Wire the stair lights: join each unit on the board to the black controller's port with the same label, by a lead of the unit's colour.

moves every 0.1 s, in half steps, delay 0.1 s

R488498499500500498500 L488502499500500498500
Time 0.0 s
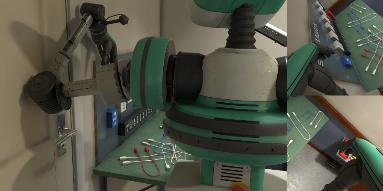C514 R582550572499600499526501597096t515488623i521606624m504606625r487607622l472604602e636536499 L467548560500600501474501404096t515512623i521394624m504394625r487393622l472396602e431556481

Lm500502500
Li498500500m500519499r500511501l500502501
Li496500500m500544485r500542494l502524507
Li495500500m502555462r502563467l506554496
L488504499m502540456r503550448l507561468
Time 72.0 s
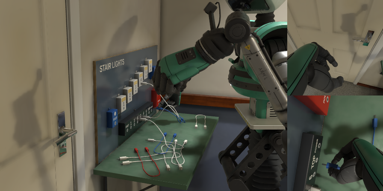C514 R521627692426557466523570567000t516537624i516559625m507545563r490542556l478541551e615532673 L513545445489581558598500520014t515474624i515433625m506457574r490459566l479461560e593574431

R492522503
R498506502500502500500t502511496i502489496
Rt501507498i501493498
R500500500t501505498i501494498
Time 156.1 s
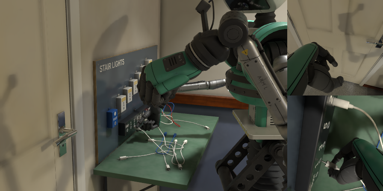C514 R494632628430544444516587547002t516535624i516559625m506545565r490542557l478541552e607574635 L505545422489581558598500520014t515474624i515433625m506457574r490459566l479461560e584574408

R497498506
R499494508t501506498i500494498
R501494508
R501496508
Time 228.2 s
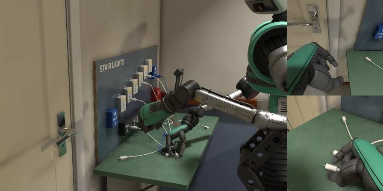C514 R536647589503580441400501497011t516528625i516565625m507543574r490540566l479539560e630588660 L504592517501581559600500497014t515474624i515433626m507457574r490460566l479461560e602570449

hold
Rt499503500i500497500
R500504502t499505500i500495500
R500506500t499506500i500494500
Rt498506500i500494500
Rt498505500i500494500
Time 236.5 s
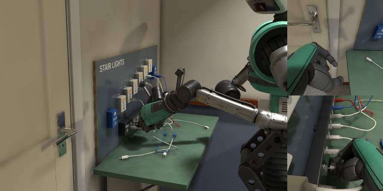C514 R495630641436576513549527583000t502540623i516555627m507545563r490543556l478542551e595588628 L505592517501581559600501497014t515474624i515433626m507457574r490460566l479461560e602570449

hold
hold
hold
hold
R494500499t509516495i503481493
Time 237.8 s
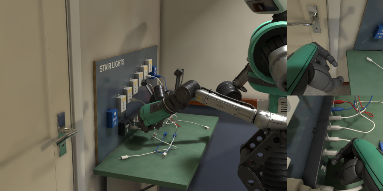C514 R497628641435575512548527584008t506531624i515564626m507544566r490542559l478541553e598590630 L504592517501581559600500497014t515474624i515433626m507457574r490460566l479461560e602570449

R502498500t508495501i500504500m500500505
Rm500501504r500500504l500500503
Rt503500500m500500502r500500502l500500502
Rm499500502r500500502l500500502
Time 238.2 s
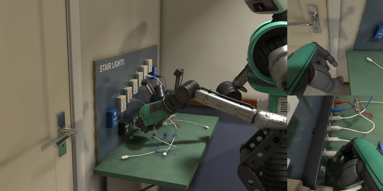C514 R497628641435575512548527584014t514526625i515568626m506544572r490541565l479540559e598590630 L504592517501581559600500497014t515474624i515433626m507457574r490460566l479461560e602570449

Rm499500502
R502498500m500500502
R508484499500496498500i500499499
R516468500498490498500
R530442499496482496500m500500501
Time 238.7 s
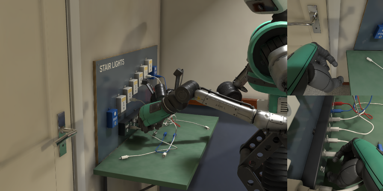C514 R499625641436576510545527585014t515526625i516567625m507544574r490541566l479540559e600591632 L504592517501581559600500497014t515474624i515433626m507457574r490460566l479461560e602570449

R543422496496478496500
R551416491498476496500e532506539
R554418485500478496500e527502537
R555430467505478494500e524502526
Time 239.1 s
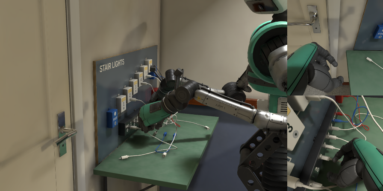C514 R509608638437578498531527591014t515526625i516567625m506544574r490541566l479540559e607592639 L504592517501581559600500497014t515474624i515433626m507457574r490460566l479461560e602570449

R557444449507476495500e521504514
R557464431508474497500e522508506
R554482421510472497500
R548504416512474497500
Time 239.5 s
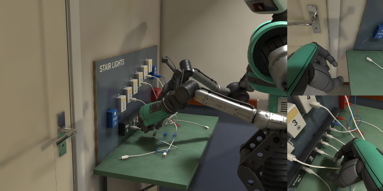C514 R520600625440580491515521597014t515526625i516567625m506544574r490541566l479540559e612594641 L504593517501581559600500497014t515474624i515433626m507457574r490460566l479461560e602570449

R542522416512476499500
R534532421512480499500
R529534430510482499500e511508489
R521530446508486501500e507504495
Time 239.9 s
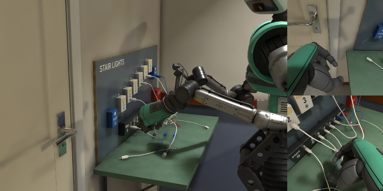C514 R528605608442581490500512599014t515526625i516567625m506544574r490541566l479540559e615596638 L504592517501581559600500497014t515474624i515433626m507457574r490460566l479461560e602570449

R514522463504490500500
R508512481
R503504494500498500500
hold
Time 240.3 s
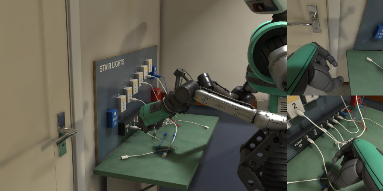C514 R530608603443581489495510599014t515526625i516567625m506544574r490541566l479540559e616597637 L504592517501581559600500497014t515474624i515433626m507457574r490460566l479461560e602570449

hold
R497498506497486494500
R495496514495470489500
R494494522492452483500
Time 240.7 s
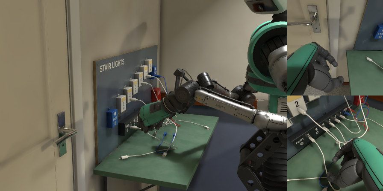C514 R529608604447583482485512598014t515526625i516567625m506544574r490541566l479540559e617596641 L504592517501581559600500497014t515474624i515433626m507457574r490460566l479461560e602570449

R492492525492438477500
R489490527496430476500e503464571
R487492527500430476500e494460566
R487494527504430478500e489458555
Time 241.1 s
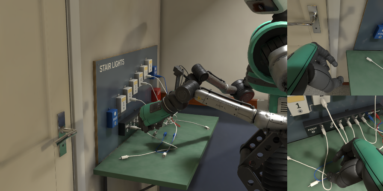C514 R528607608477589460445522580014t515526625i516567625m506544574r490541566l479540559e619589654 L504592517501581559600500497014t515474624i515433626m507457574r490460566l479461560e602570449

R488496525510428483500
R488496525515428487500
R488498525517428492500
R490498525518428498500
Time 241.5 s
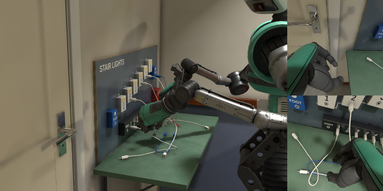C514 R527606614507593464413524544014t515526625i516567625m506544574r490541566l479540559e615581663 L504592517501581559600500497014t515474624i515433626m507457574r490460566l479461560e602570449

R492500525520428504500
R493500527521430512500
R495502530518432520500
R497502530514438523500
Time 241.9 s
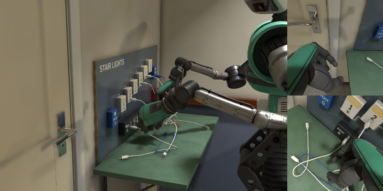C514 R526607620514598484401514497014t515526625i516567625m506544574r490541566l479540559e616575669 L504592517501581559600500497014t515474624i515433626m507457574r490460566l479461560e602570449

R497504528510446523500
R498504522504458518500
R499502514503472514500
R499500506501486508500
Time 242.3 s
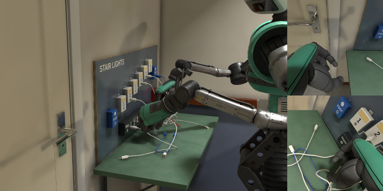C514 R525608625504600492406501467014t515526625i516567625m506544574r490541566l479540559e621572673 L504592517501581559600500497014t515474624i515433626m507457574r490460566l479461560e602570449

R500500502
hold
hold
R500512500510500503500
R500526500520502506500
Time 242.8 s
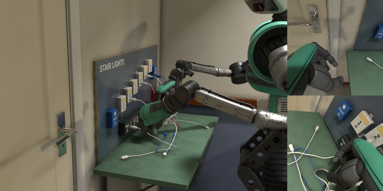C514 R524608626503600493406500465014t515526625i516567625m506544574r490541566l479540559e622572673 L504592517501581559600500497014t515474624i515433626m507457574r490460566l479461560e602570449

R500540500525504508500
R500544504527504509500
R497542506523502508500
R497538506518500506500
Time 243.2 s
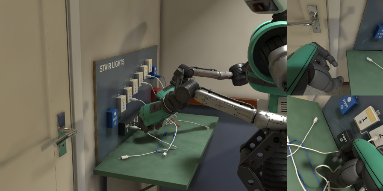C514 R524616627497599511406501467014t515526625i516567625m506544574r490541566l479540559e622575671 L504592517501581559600500497014t515474624i515433626m507457574r490460566l479461560e602570449

R497530506512500503500
R498520504506500503500
R500510502
hold
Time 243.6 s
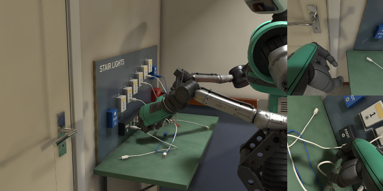C514 R524622628495598518406501467014t515526625i516567625m506544574r490541566l479540559e622577670 L504592517501581559600500497014t515474624i515433626m507457574r490460566l479461560e602570449

hold
hold
R500500500t501506500i500496500
hold
Rt500506500
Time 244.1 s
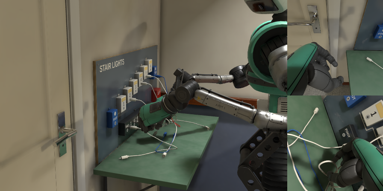C514 R524622628495598518406501467009t515530625i516564625m506544574r490541566l479540559e622577670 L504592517501581559600500497014t515474624i515433626m507457574r490460566l479461560e602570449

Rt500505500i500496500
Rt500505500
Rt500505500i500496500
Rt499505500i500496500
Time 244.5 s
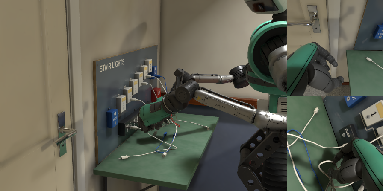C514 R524622628495598518406501467001t515536625i516560625m506544574r490541566l479540559e622577670 L504592517501581559600500497014t515474624i515433626m507457574r490460566l479461560e602570449

Rt499505499i500496500
Rt500505499i501496500
Rt500504500i500495500
Ri500496500
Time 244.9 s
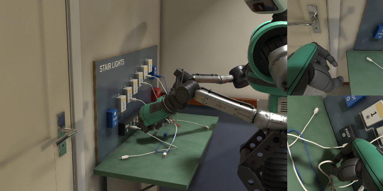C514 R524622628495598518406501467000t515542624i516556626m506544574r490541566l479540559e622577670 L504592517501581559600500497014t515474624i515433626m507457574r490460566l479461560e602570449

Ri500495500
Rt501505498i501495498
R503492494t501511496i502490496m500500497r500500498l500500498
R506482484498498500500t501506498i501495498r500500497
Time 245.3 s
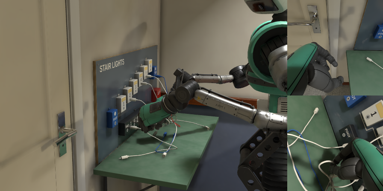C514 R524622628495598518406501467000t515543624i516553625m506544574r490541565l479540559e622577670 L504592517501581559600500497014t515474624i515433626m507457574r490460566l479461560e602570449

R510468475494496499500t501510497i501490497m500500497l500500497
R515460469492494497500t502515494i503485494m500500497r500500497
R517456469492494497500i503485494m500500497r500500497l501501498
R517456471490494497500m500500497l501501498
